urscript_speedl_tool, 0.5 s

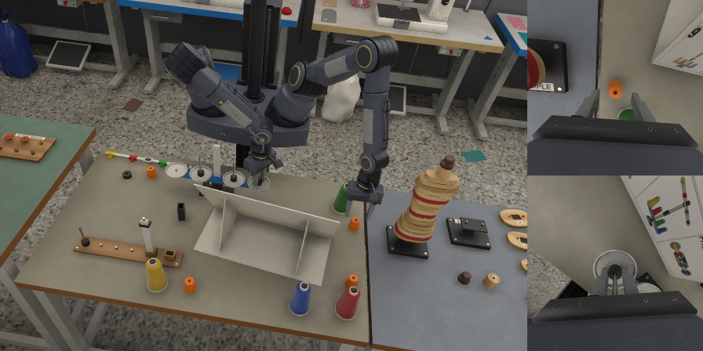R 47 1013 1007, 0 100 0, -71 0 -70, 24. L 385 1030 885, -2 99 -13, -99 0 15, 60. Base. Camera 1099, 4 70 71, 100 -6 0

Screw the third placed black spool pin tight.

speedl(in_tool([0.001, 0.000, -0.001, 0.00, 0.00, 0.32]), a=5) # right
rq_move(255) # right
speedl(in_tool([0.000, 0.000, 0.000, 0.00, 0.00, 0.00]), a=5) # left
rq_move(117) # left
set_base([0.000, 0.000, 0.000])
